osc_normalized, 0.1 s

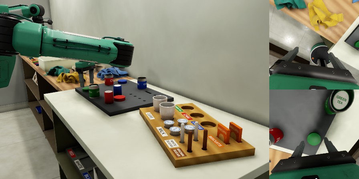R 541 -75 61, 0 -1 -100, -98 -18 0, 70. L 517 289 241, 0 0 -100, 0 -100 0, 110. Base. Camera -271 -1045 378, 75 60 -28, 62 -79 -2

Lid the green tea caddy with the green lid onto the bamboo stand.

[0.001, 0.004, -0.003, 0.000, 0.000, 0.000, -0.28, 0.000, 0.000, 0.000, 0.000, 0.000, 0.000, -1.00, 0.000, 0.000, 0.000]
